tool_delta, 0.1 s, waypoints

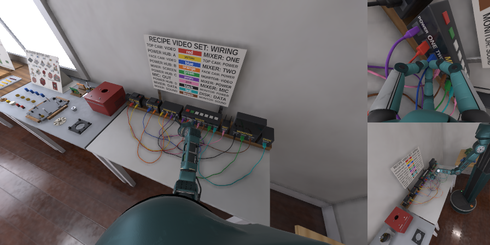R 54 702 575, 32 55 77, 90 -42 -8, 4, tips 0 -10 151, 8 5 150, -10 6 150. Base. Head -18 50. Camera 774, 0 76 65, 100 0 0

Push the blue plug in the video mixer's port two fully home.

R499499504500502500496t500502499i496498499m506496498 B500500500 E501500
